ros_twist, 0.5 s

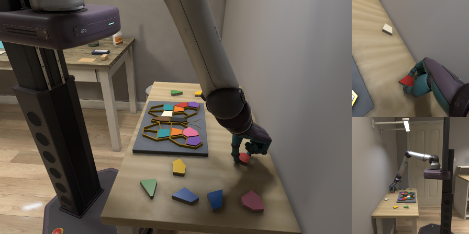R 620 -1 18, 0 0 -100, 65 76 0, 18, tips 15 22 125, 15 68 126, 6 44 74, -10 40 66, -21 40 59. Base. Camera 614 -515 444, -31 78 -54, 93 38 2

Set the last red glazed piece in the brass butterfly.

twist: {linear: {x: -0.097, y: -0.005, z: 0.093}, angular: {x: 0.00, y: 0.00, z: 0.19}}
gripper: {position: 0.003}
thumb: {thumb_x: 0.002, thumb_y: 0.017, thumb_z: -0.002}
index: {index_x: 0.002, index_y: -0.016, index_z: -0.004}
middle: {middle_x: 0.000, middle_y: 0.000, middle_z: -0.010}
ring: {ring_x: 0.000, ring_y: 0.000, ring_z: -0.010}
little: {little_x: 0.001, little_y: 0.002, little_z: -0.008}
cmd_vel: {linear: {x: 0.000, y: 0.000}, angular: {z: 0.000}}
